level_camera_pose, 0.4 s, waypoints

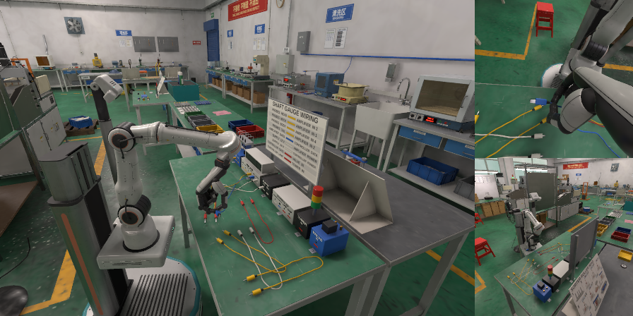R -84 617 789, 30 90 -30, -95 31 -3, 0, tips 25 56 154, 27 73 157, 9 64 89, -14 61 79, -31 59 72. Base. Camera 1554, 0 42 91, 100 0 0
R479654447530590470405531497000t500500500i500500500m500500500r500500500l500500500 B500500500

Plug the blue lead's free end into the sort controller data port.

R479654447530591470405531497000t500505498i501494497m500500501r500500499l501500501
